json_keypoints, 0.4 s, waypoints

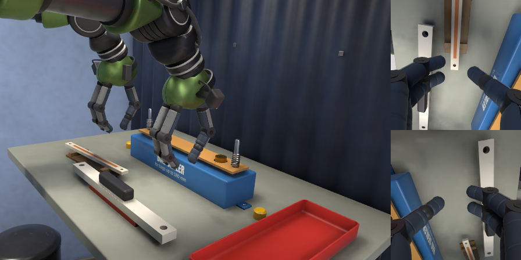R 433 -151 119, -5 1 -100, -100 8 5, 28, tips 0 -23 145, 12 22 147, -12 22 147. L 435 86 120, -5 -1 -100, 100 6 -5, 28, tips 0 23 145, 12 -21 147, -12 -21 147. Base. Camera 83 -554 313, 66 71 -26, 74 -67 7
{"right": {"points": [438.6, -151.5, 238.6, 456.7, -152.5, 117.6, 409.0, -148.7, 119.9], "thumb": [0.0, -23.2, 145.1], "index": [11.5, 21.7, 146.6], "middle": [-11.5, 21.8, 146.6]}, "left": {"points": [441.0, 87.2, 239.6, 458.3, 87.5, 118.5, 410.8, 84.5, 121.0], "thumb": [0.0, 23.5, 145.4], "index": [11.5, -21.4, 146.6], "middle": [-11.5, -21.1, 146.7]}, "base": [0.0, 0.0, 0.000]}

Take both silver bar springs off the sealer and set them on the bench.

{"right": {"points": [544.0, -159.5, 282.5, 559.0, -161.7, 161.6, 516.7, -153.9, 163.8], "thumb": [0.0, -21.5, 145.6], "index": [11.5, 20.3, 147.2], "middle": [-11.5, 20.8, 147.1]}, "left": {"points": [544.3, 131.6, 282.1, 558.0, 134.5, 161.1, 517.1, 127.8, 163.5], "thumb": [0.0, 21.3, 145.4], "index": [11.5, -20.6, 147.0], "middle": [-11.5, -20.9, 147.1]}, "base": [0.1, 0.0, 0.000]}
